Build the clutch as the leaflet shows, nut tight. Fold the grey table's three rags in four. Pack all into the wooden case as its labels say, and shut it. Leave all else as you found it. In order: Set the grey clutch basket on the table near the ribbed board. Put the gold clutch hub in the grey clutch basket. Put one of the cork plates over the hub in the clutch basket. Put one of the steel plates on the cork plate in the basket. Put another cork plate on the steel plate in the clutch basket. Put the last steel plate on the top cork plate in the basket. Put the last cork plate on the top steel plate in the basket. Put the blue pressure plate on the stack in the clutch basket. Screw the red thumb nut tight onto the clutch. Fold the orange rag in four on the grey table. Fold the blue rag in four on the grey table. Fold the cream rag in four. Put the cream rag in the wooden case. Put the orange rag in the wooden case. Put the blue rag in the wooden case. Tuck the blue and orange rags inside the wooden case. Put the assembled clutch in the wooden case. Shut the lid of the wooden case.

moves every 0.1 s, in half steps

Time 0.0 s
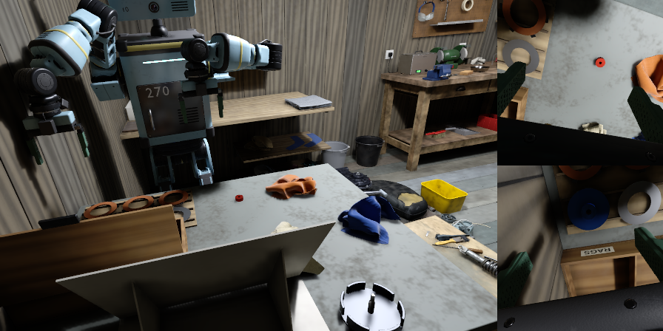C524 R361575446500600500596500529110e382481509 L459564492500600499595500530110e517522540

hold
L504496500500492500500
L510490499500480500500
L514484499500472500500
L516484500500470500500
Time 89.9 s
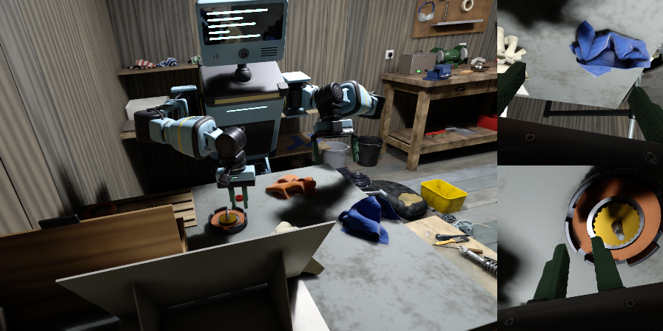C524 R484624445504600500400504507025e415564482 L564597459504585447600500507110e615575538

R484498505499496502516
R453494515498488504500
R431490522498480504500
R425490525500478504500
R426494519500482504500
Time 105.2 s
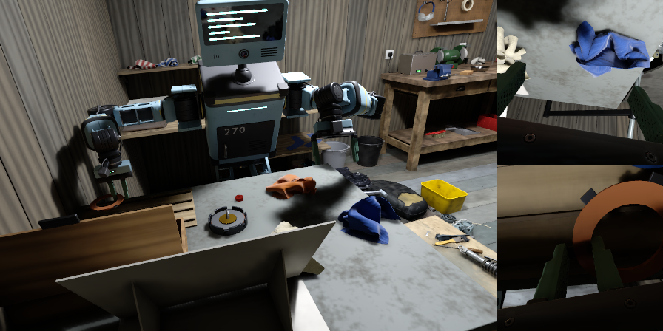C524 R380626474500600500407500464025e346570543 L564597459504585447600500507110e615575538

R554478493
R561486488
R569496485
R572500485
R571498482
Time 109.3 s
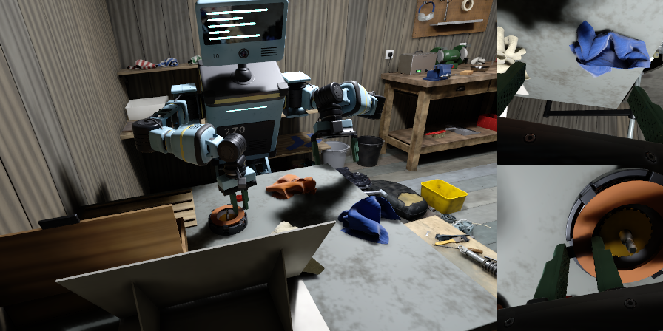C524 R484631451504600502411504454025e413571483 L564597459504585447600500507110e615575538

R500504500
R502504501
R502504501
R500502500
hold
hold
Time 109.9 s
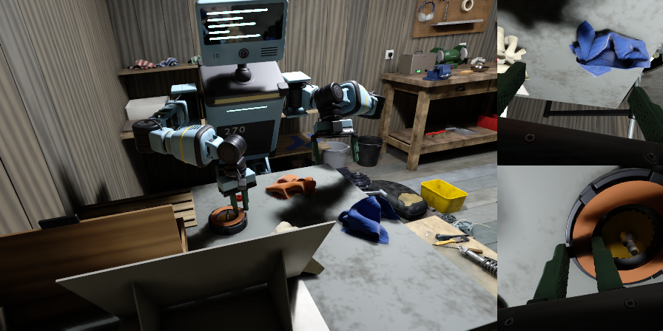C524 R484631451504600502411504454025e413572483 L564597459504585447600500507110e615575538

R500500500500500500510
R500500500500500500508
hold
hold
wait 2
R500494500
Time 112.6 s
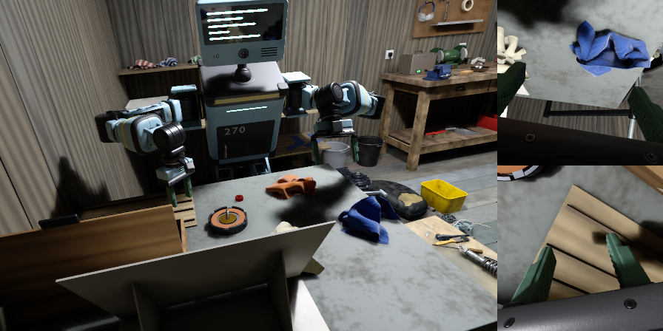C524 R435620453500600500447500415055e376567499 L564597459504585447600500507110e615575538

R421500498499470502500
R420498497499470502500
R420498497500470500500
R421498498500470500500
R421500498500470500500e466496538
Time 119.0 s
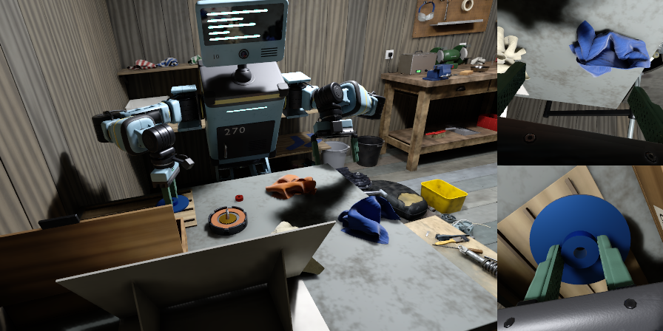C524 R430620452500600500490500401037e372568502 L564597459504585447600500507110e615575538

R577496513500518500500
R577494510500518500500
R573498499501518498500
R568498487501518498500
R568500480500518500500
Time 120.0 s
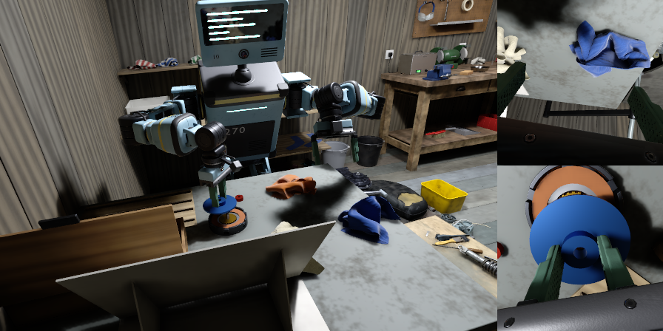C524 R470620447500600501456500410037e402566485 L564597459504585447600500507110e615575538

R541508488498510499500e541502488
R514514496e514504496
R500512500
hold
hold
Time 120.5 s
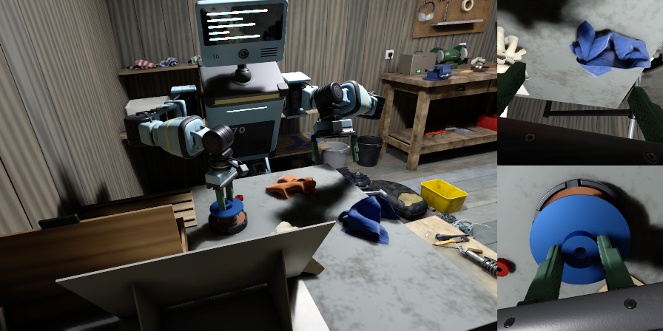C524 R474622446500600500454500411037e407567484 L564597459504585447600500507110e615575538

hold
R498500499
R498504499
R498508499
R500508500
R500508500
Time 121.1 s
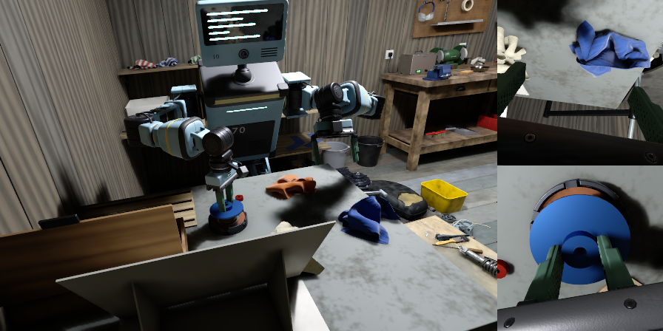C524 R473623446500600500454500411037e407567484 L564597459504585447600500507110e615575538

R500510500
R500510500
R500510500
R500510500
R500510500
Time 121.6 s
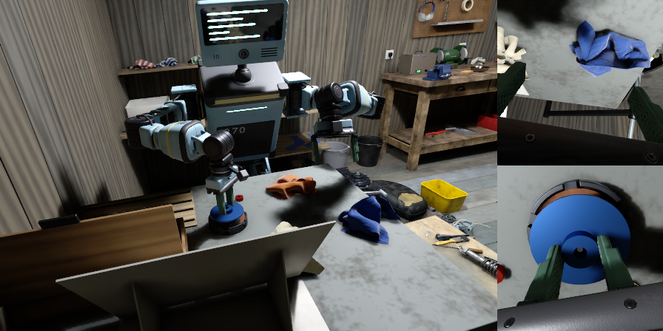C524 R473626446500600500454500411037e407569484 L564597459504585447600500507110e615575538

R500510500
R500512500
R500512500
R500510500
R502510501
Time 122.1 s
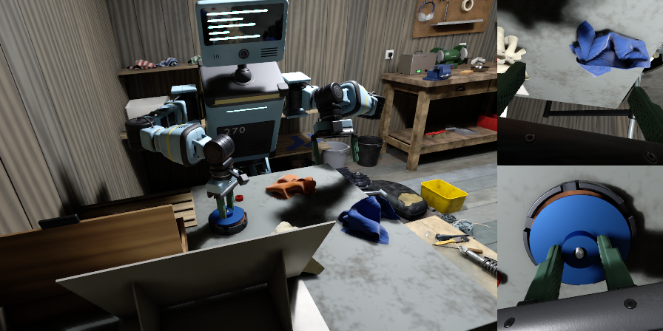C524 R473629446500600500454500411037e407570484 L564597459504585447600500507110e615575538

R502510501
R500510500
R500510500
R500508500
hold
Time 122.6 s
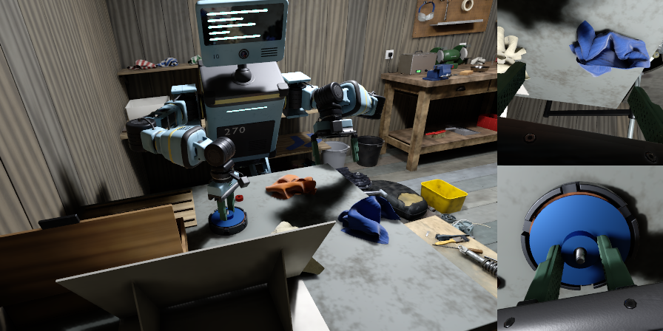C524 R474631446500600500454500411037e407571484 L564597459504585447600500507110e615575538

hold
R500500500
hold
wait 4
R500502500500500500513
hold
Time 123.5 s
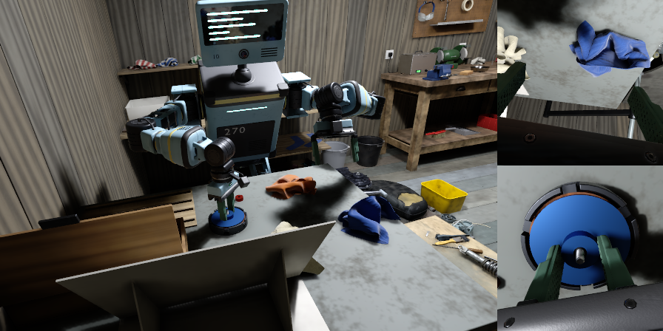C524 R474631446500600500454500411037e407571484 L564597459504585447600500507110e615575538

hold
hold
R500490500
R499474502
R500462500
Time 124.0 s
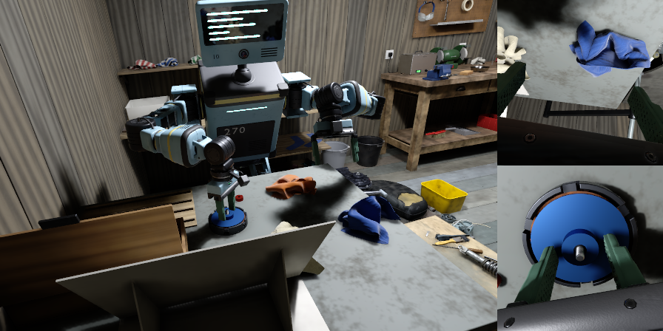C524 R473629446500600500454500411050e407570484 L564597459504585447600500507110e615575538

R500458500
R504470518
R511488547
R515502569502500501500
R516504575
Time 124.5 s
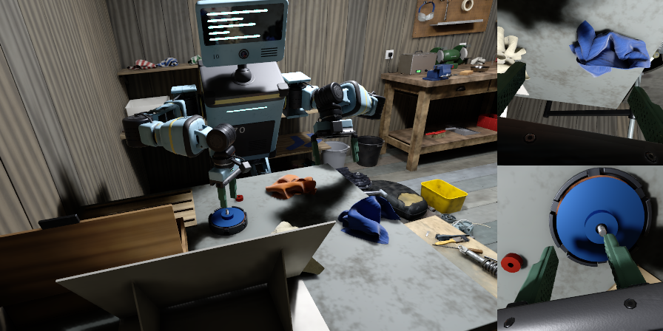C524 R476623454500600500454500411050e405568484 L564597459504585447600500507110e615575538

R518506576
R518506576
R518506576
R519504574e505494498
R516516563
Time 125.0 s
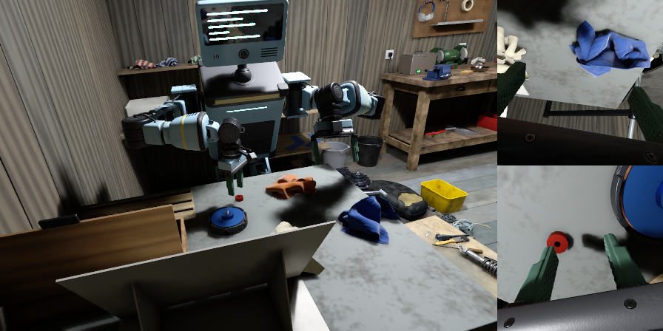C524 R480624475500600500454500411050e404568484 L564597459504585447600500507110e615575538

R509538546
R504542527
R501522510
hold
R500500500
hold
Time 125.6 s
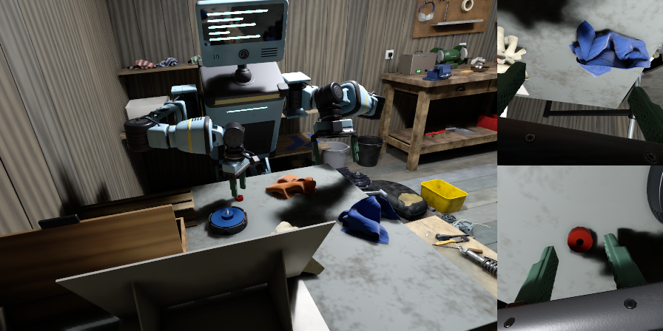C524 R482631481500600500454500411050e405571484 L564597459504585447600500507110e615575538

R500506500500494500494
R499514502500484500500
R499520502500476500500
R499522502500472500500
R499522502500478500500
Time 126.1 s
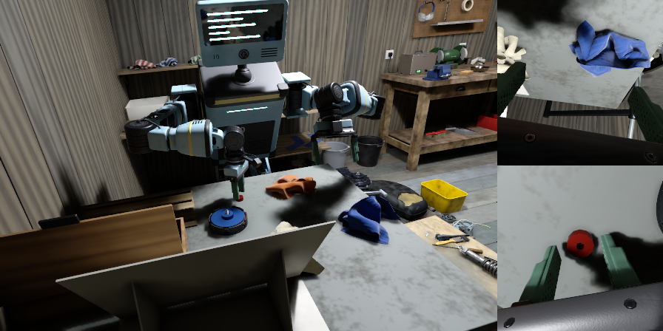C524 R482634482500600500468500405044e405573484 L564597459504585447600500507110e615575538

R499520502500490500500
R500514500
hold
R500502500
hold
hold
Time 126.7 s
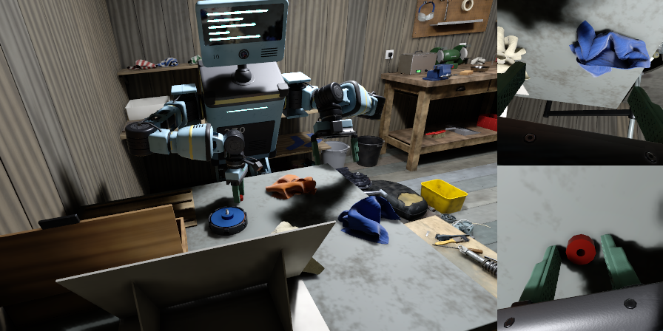C524 R482638482500600500473500404044e405575484 L564597459504585447600500507110e615575538

R500500500500500500460
R500500500500500500460
R500500500500500500464
hold
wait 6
R500486500
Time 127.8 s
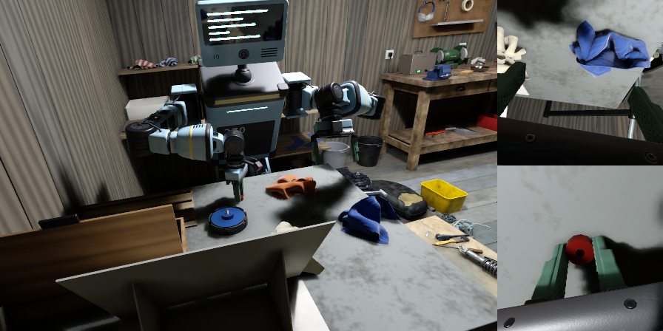C524 R482638482500600500473500404028e405575484 L564597459504585447600500507110e615575538

R500470500
R501462498
R500464496
R496462477
R493456455
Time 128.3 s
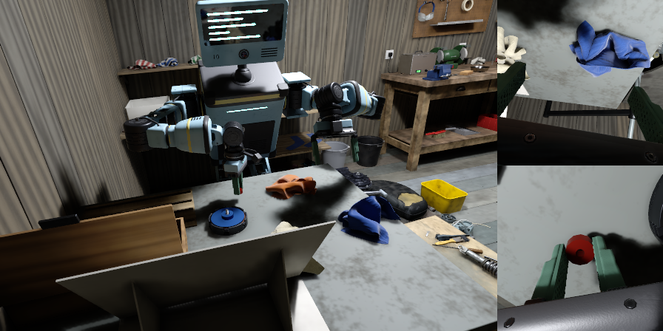C524 R481629480500600500473500404028e405570484 L564597459504585447600500507110e615575538

R489454444e492472502
R490460442e499472502
R487474436
R484490430
R483500427
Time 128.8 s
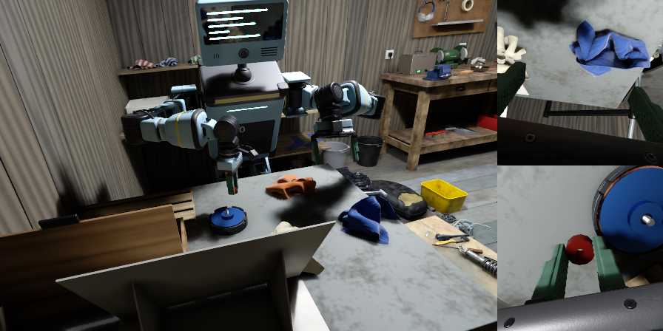C524 R478620463500600501473501404028e404566485 L564597459504585447600500507110e615575538

R484498425
R484498425
R483500431
R487508457
R495516484498498499500
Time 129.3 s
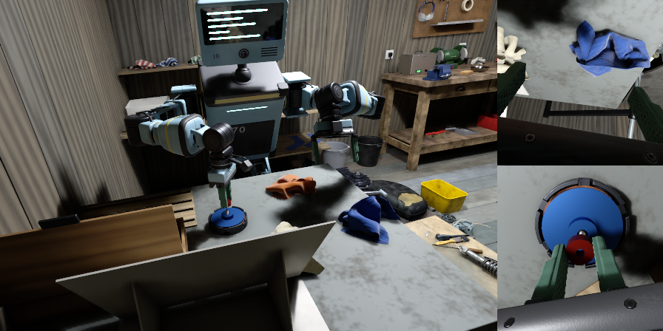C524 R474621446500600501472501404028e407566484 L564597459504585447600500507110e615575538

R501514498
hold
hold
hold
R500500500500460500500
R500500500500420500500
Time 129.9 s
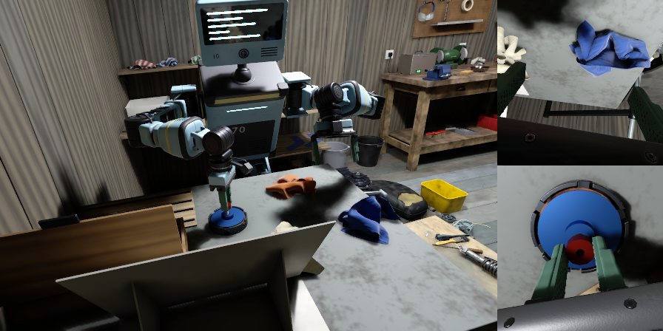C524 R474622445500600500484500401028e407568484 L564597459504585447600500507110e615575538

R500500500499404502500
R500500500499402502500
R502500501500402500500
R500500500500400500500e497496501
R500500500500402500500
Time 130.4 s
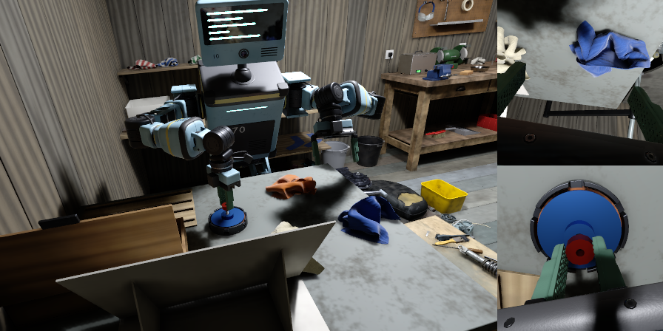C524 R474623446500600500561500421028e407568484 L564597459504585447600500507110e615575538

R500498500500402500500
R500498500500402500500
R500500500500402500500
R500500500500400500500
R500500500499408502500
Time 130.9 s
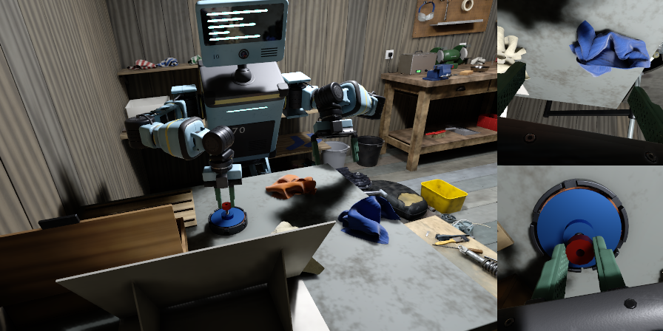C524 R474622446500600500600500500028e407569484 L564597459504585447600500507110e615575538

R500500500499444502500e503494499
R500500500500478500500
hold
hold
hold
R499502502
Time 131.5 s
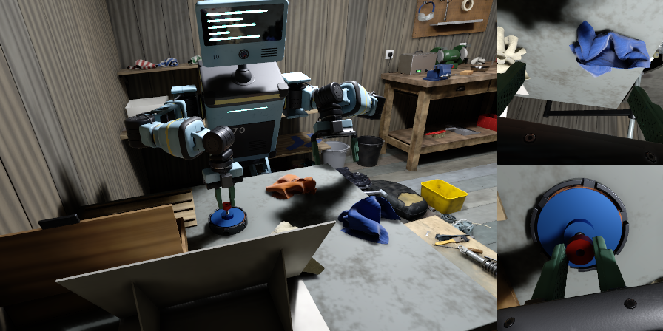C524 R474622445500600500594500535028e407568484 L564597459504585447600500507110e615575538

R499504502
R499506502
R499506502
R499504502
R499504502
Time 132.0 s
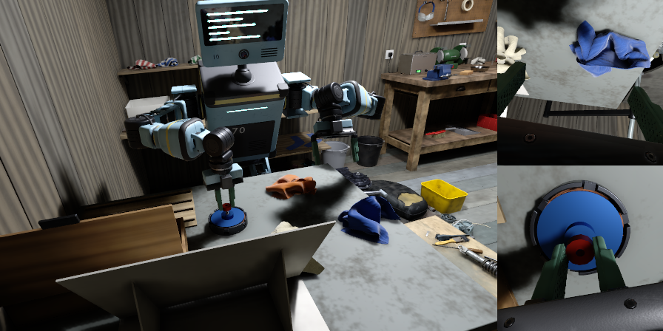C524 R473624446500600500594500535028e407568484 L564597459504585447600500507110e615575538

R500506500
R498508499
R500500500
hold
hold
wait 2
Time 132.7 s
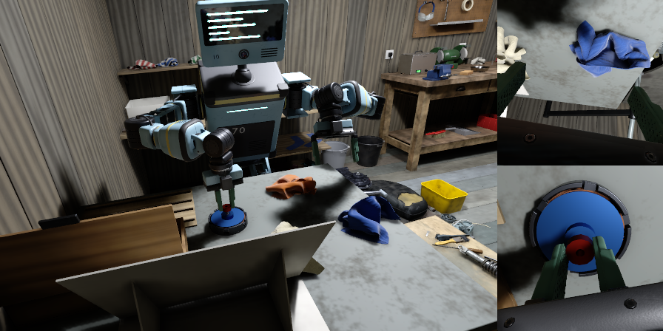C524 R473624446500600500594500535028e407569484 L564597459504585447600500507110e615575538

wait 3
R499502497
R499504497
R501506498
hold
R500502500
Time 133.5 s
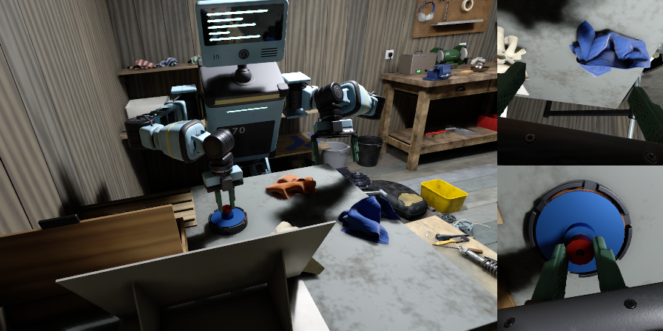C524 R473625446500600500594500535028e407569484 L564597459504585447600500507110e615575538

R500502500
hold
hold
hold
R500502500500522500500
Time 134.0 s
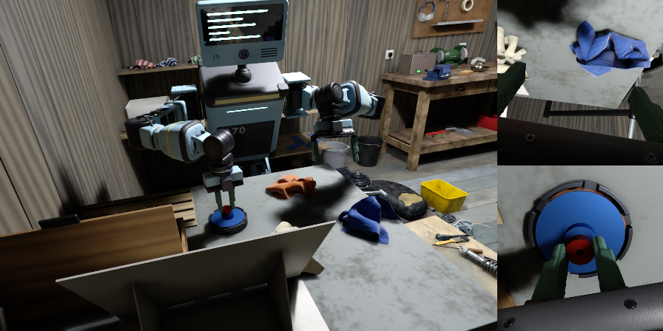C524 R473625446500600500594500535028e407569484 L564597459504585447600500507110e615575538

R500502500500554500500
R500504500500574500500
R500504500500580500500
R500504500500580500500
R500504500500580500500
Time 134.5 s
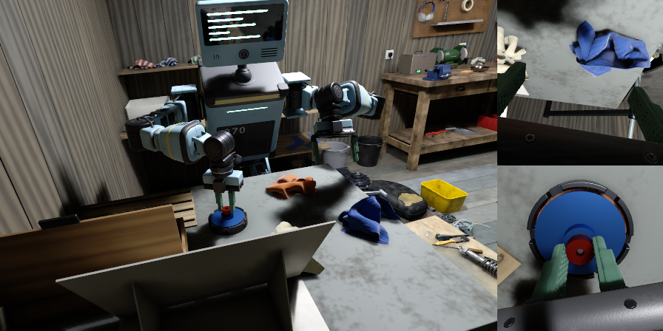C524 R473626446500600500594500466028e407570484 L564597459504585447600500507110e615575538

R500504500500582500500
R500504500500582500500
R498504499500582500500
R498504499500582500500
R498504499500580500500
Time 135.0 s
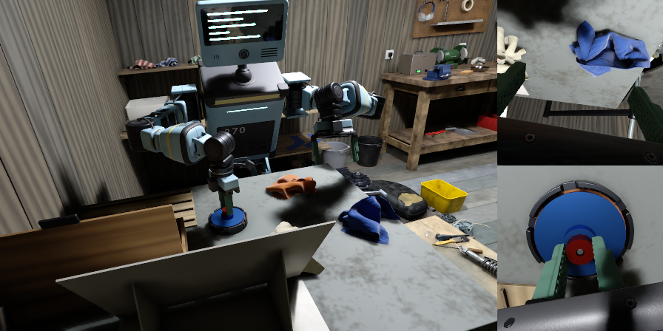C524 R474627446500600500544500410027e407571484 L564597459504585447600500507110e615575538

R498504499498580499500
R499504502498582499500
R497504501500582500500
R497502501501582498500
R499504502500582500500
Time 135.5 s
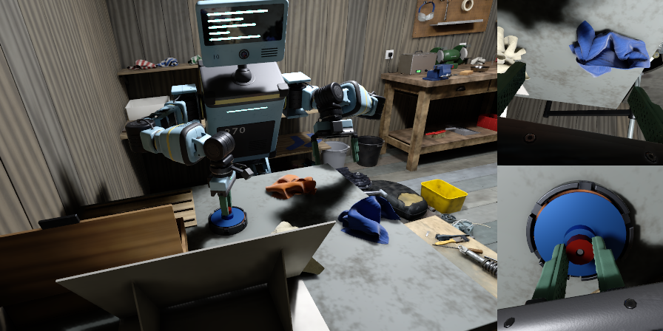C524 R474627446500600500478500403027e407572484 L564597459504585447600500507110e615575538

R499504502500580500500
R499504502500580500500
R499504502500582500500
R499504502500582500500
R499504502500582500500
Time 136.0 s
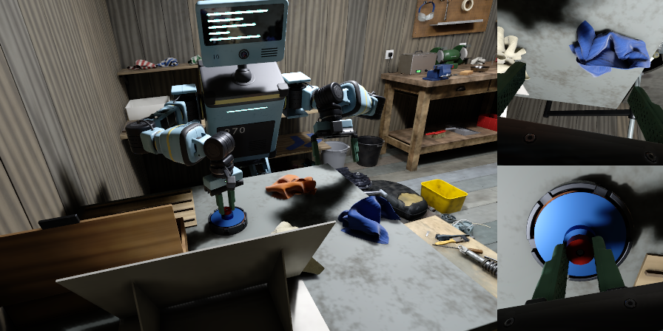C524 R473627446500600500413500451027e407573484 L564597459504585447600500507110e615575538

R499504502501582498500
R499504502501580498500
R499504502500582500500
R499504502501582498500
R499504502501580498500
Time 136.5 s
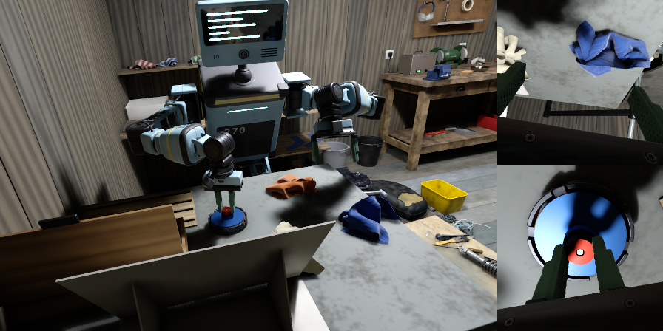C524 R473627446500600500403500524027e407574484 L564597459504585447600500507110e615575538

R499504502501580498500
R499504502501582498500
R499504502501582498500
R499504502501580498500
R499504502501582498500
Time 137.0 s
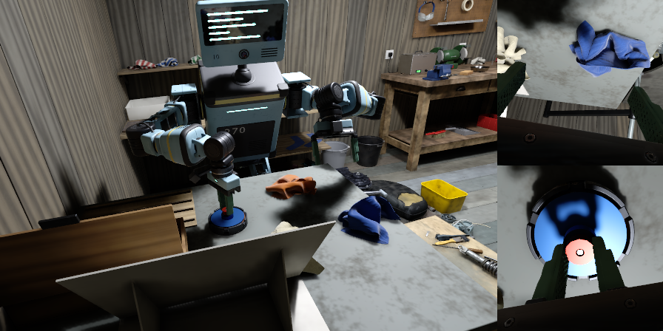C524 R473627446500600500446500584027e407575484 L564597459504585447600500507110e615575538

R499502502501582498500
R500504500501580498500
R500504500501560498500
R500504500501528498500
hold
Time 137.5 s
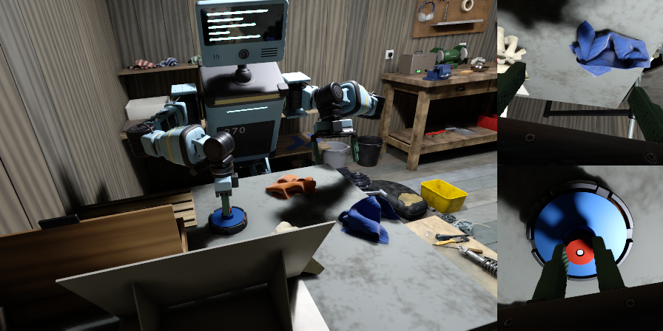C524 R473627446500600500493500600027e407576484 L564597459504585447600500507110e615575538

hold
L467508502496506500460
L434516507490514501460
L420520509487518502460
L423518508487516502460
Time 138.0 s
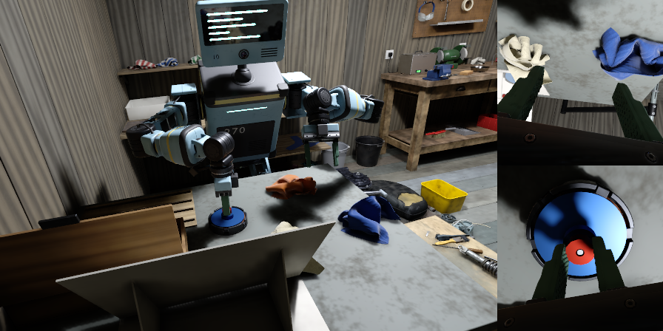C524 R473627446500600500493500600027e407576484 L551600461498581441600501497067e613578535

L420518509489516503460
L420518509490518501460
L423518508488518500460
L423518508487516502469
L423518508487516502500
